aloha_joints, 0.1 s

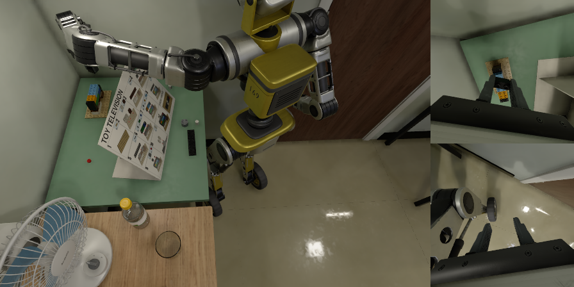R joints -44 0 9 101 8 -58 -21, 85 -271 575, 0 0 -100, 18 -98 0, 48. L joints 101 52 -123 56 -70 74 -54, 522 470 927, 0 -1 -100, -80 -60 0, 30. Torso joints 430. Base. Camera -423 468 1677, 42 -30 -86, -52 -85 4
[1.756, 0.915, -2.140, 0.980, -1.225, 1.289, -0.943, 0.28, -0.766, -0.004, 0.164, 1.761, 0.132, -1.008, -0.375, 0.43, 0.430, 0.000, 0.000, 0.000]

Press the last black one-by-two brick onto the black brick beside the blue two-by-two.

[1.708, 0.888, -2.137, 0.899, -1.198, 1.271, -0.757, 0.00, -0.766, -0.004, 0.164, 1.761, 0.132, -1.008, -0.375, 0.43, 0.430, 0.000, 0.000, 0.000]
